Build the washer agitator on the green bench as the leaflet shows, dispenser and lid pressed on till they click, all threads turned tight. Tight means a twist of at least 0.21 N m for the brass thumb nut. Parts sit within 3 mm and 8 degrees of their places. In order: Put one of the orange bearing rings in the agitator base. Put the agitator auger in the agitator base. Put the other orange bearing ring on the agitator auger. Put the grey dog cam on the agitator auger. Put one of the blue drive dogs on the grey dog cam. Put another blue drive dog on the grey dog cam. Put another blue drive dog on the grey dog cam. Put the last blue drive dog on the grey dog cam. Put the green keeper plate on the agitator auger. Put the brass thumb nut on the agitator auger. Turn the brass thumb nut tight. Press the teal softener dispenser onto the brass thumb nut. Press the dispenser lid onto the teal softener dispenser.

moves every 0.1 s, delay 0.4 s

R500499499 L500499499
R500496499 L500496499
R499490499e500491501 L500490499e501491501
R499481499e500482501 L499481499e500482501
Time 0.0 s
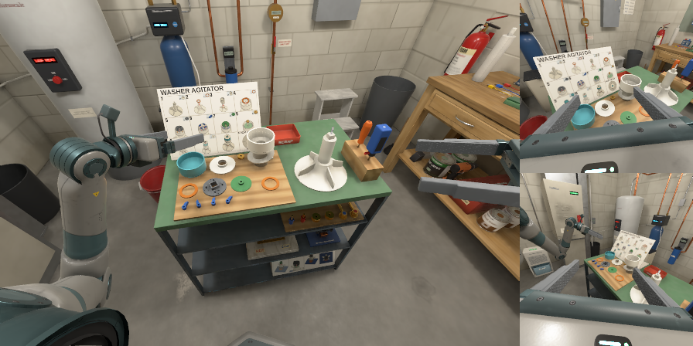C545 R574567325414527543547510588128e636620250 L441592380539539583592482465128e392639288

R499472498e500474502 L499472499e500474502
R500468498e501470503 L499468498e499471505
R500469498e501471503 L500469499e500472504
R500473499e500473501 L500473499e500474501
R499479499e497478498 L500479499e502477495
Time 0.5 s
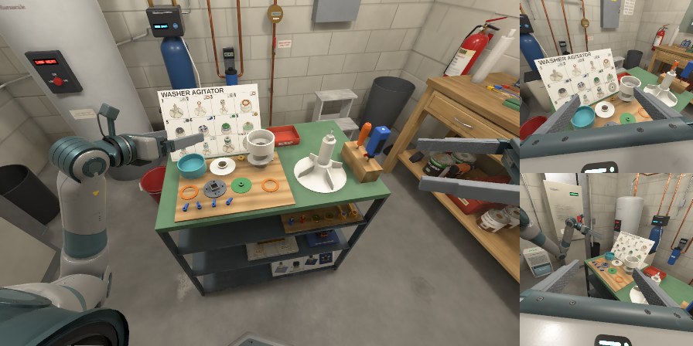C545 R574567325414527543547510588128e637620250 L441592380539539583592482465128e392639288

R499487499e497486498 L499487499e502485494
hold
hold
hold
hold
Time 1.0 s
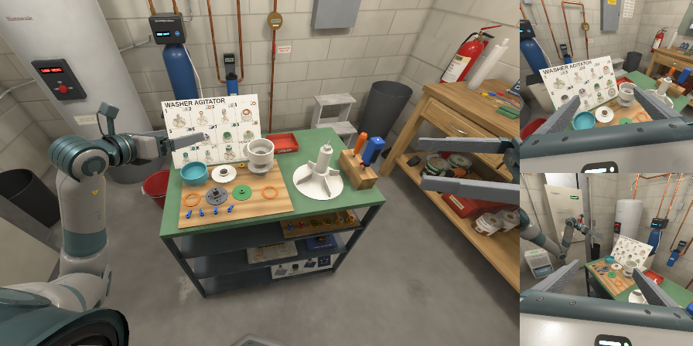C545 R574567325414527543547510588128e637620250 L441592380539539583592482465128e392639288

B503496503
B508489509
B514481515
L504499500 B519473521
B525465527
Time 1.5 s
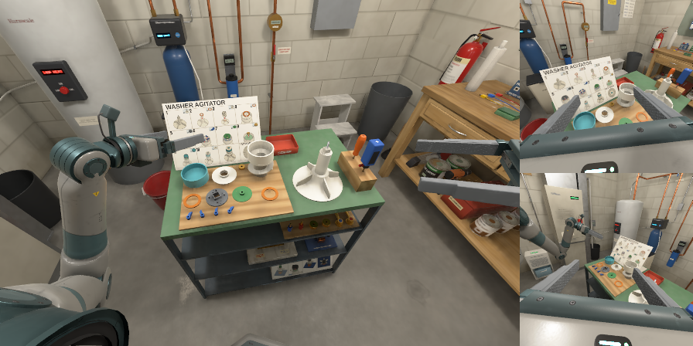C545 R574567325414527543547510588128e637620250 L441593380539539583592482465128e393639288

B530459533
B535454537
B538451540
B540448543
B541446545
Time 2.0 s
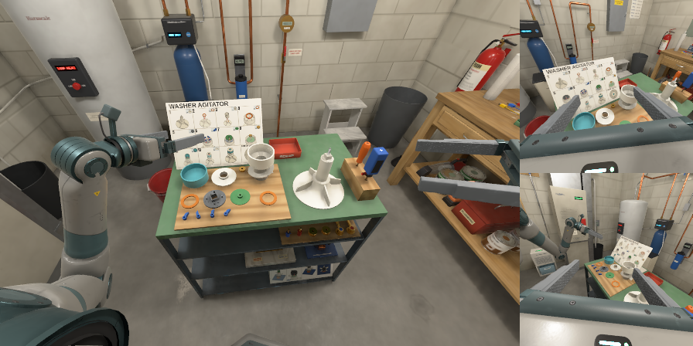C545 R574567326414527543547510588128e637620251 L442592381539539583592482465128e393639289

B541445545
B540447543
B539449541
B536452539
B532457535
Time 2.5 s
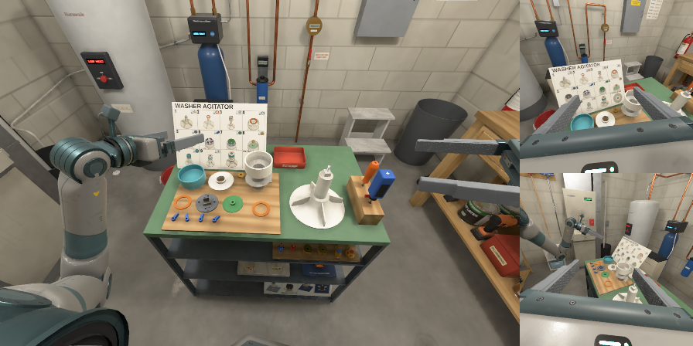C545 R574567325414527543547510588128e636620250 L441592380539539583592482465128e392639288

B528463530
B523469525
B517476520
B511485513
B505493506
